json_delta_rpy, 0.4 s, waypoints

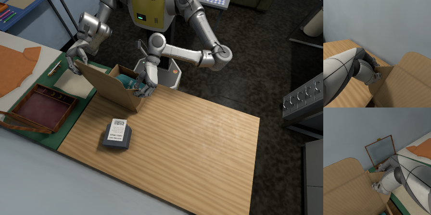R 686 -119 231, 59 49 -64, 64 -77 0, 10, tips 17 39 133, 25 63 135, 7 66 135, -12 71 131. L 702 176 230, 57 -52 -64, -67 -74 0, 0, tips 18 -44 133, 24 -59 135, 7 -61 135, -12 -65 132. Base. Camera 996 400 812, -40 -13 -90, -34 94 1

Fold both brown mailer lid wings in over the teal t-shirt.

{"right": {"position": {"x": -4.7, "y": -11.6, "z": -0.8}, "rotation": {"roll": 0.0, "pitch": 0.1, "yaw": 2.8}, "grip": 0.22, "thumb": {"thumb_x": -1.4, "thumb_y": -7.6, "thumb_z": 0.9}, "index": {"index_x": 0.0, "index_y": 6.8, "index_z": 0.0}, "middle": {"middle_x": 0.0, "middle_y": 4.9, "middle_z": 0.3}, "ring": {"ring_x": 1.0, "ring_y": 3.0, "ring_z": -1.0}}, "left": {"position": {"x": 0.1, "y": 0.0, "z": -0.1}, "rotation": {"roll": 0.0, "pitch": 0.1, "yaw": 0.1}, "thumb": {"thumb_x": 0.1, "thumb_y": -7.6, "thumb_z": -2.6}, "index": {"index_x": -0.5, "index_y": 4.4, "index_z": -1.7}, "middle": {"middle_x": -0.3, "middle_y": 3.5, "middle_z": -1.4}, "ring": {"ring_x": 0.1, "ring_y": 3.6, "ring_z": -1.2}}, "base": {"forward": 0.0, "left": 0.2, "turn_left": 0.0}}
